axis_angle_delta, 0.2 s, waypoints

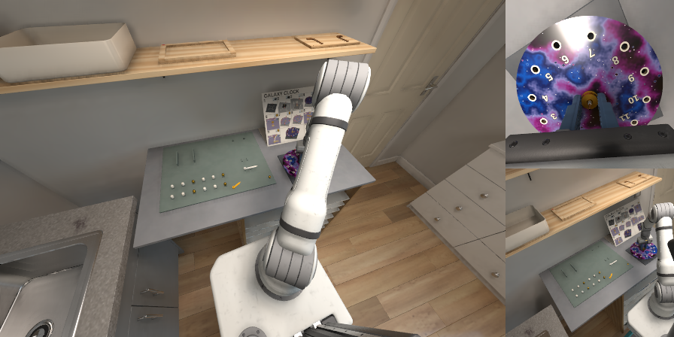R 462 -350 47, 0 0 -100, 49 87 0, 23. Base. Head -21 50. Camera -5 122 705, 60 -23 -76, -36 -93 0

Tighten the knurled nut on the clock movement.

position: 0.0 0.0 -0.1; rotation: 0.01 0.01 1.00 0.5; gripper: 3.8
base: 0.0 0.0 0.0
